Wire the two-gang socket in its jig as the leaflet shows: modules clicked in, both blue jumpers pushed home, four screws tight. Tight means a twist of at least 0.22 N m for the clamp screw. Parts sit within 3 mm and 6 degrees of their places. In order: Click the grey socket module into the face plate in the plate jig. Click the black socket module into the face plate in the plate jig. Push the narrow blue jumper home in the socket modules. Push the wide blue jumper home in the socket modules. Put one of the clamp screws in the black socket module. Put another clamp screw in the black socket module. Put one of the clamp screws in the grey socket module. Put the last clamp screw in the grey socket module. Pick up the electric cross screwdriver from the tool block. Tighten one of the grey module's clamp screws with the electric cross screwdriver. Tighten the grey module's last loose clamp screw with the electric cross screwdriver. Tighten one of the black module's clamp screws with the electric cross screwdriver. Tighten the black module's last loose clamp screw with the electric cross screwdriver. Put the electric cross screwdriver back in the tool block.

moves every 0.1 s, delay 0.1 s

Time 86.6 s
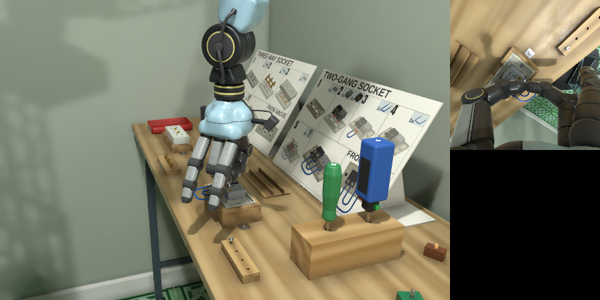C520 R500592453500600500449500414002t500486658i530608669m500510660r470608669e527412434

R500508510
hold
hold
hold
R500500500
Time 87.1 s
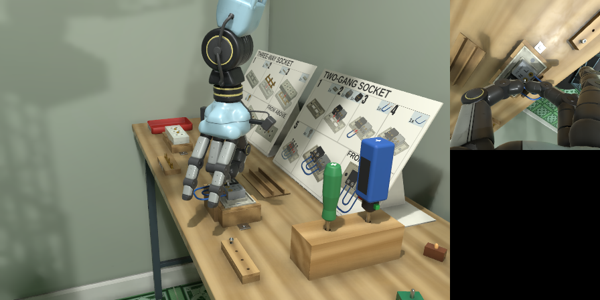C520 R500594456500600500450500414002t500486658i530608669m500510660r470608669e526414437

hold
hold
hold
R499501499
R498502499
R498503499
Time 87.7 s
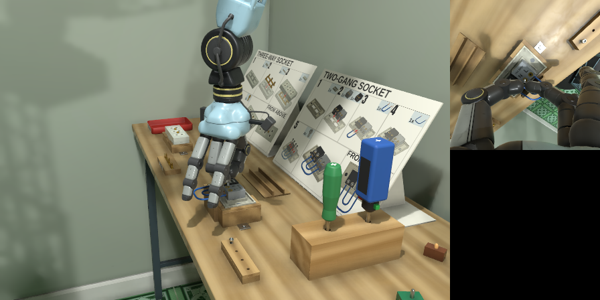C520 R499595456500600500450500414002t500486658i530608669m500510660r470608669e526415436

hold
R500502500
R500502500
R500503500
hold
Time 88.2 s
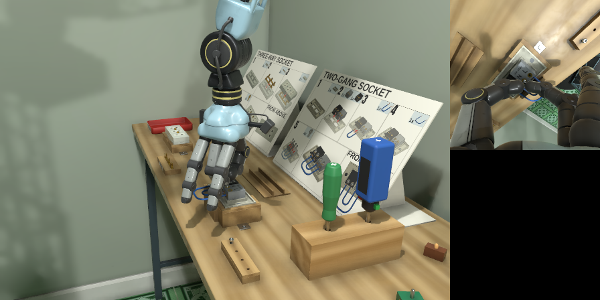C520 R499596456500600500450500414002t500486658i530608669m500510660r470608669e527416436

R500501500
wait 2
Rt500501499m500498499
R500501500t500499500m500499500
Rm500501500
Rt500499500
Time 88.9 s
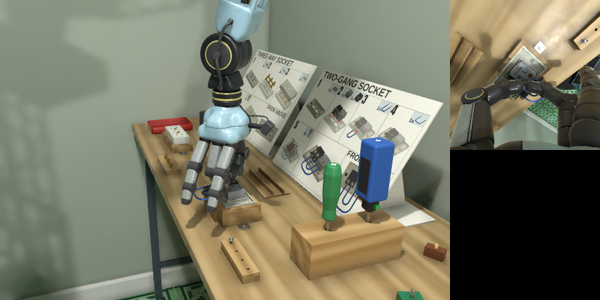C520 R499597456500600500450500414002t500485658i530608669m500510661r470608669e527417436

Rt500498500i500502499m500503500r500502499
R500498500t500497500i500508494m500505500r500508494
R500490497t500498500i500512491r500512492
R500484491i500512491r500512491
R501489477i500509493m500501500r500508494
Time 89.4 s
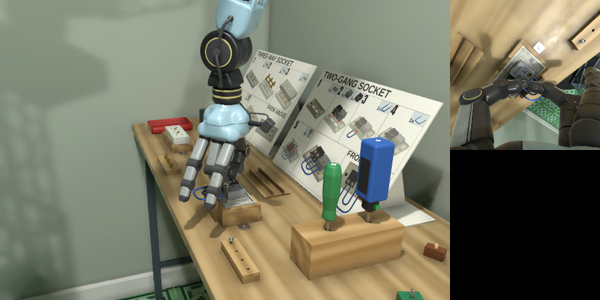C520 R499594455500600500450500414009t500483658i530617663m500515661r470618662e527416435

R501500463i500505496r500503497
R502510455r500505496
R502514454i500502498
R502516455
R501515457r500501499
